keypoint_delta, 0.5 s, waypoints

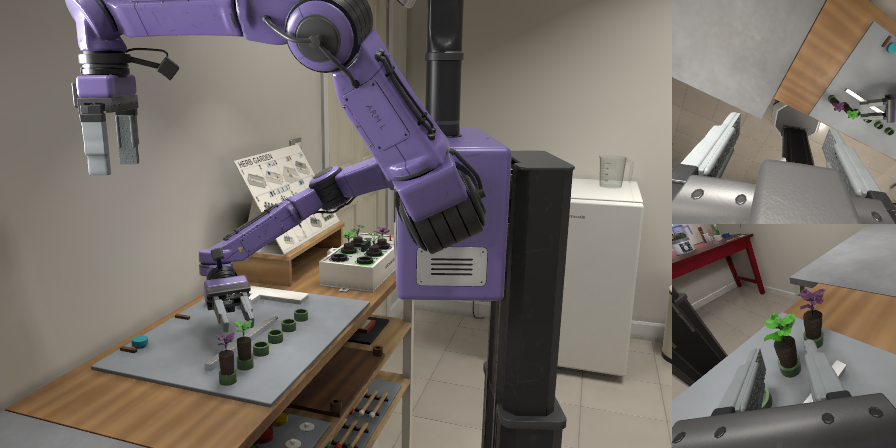R -215 520 1238, 36 37 -86, -92 0 -39, 44. L -326 128 912, 0 100 0, 7 0 100, 94. Base. Camera 613, 0 24 97, 100 1 0

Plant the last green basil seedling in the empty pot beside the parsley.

R516516461500502501500503502 L500500500 B500500500
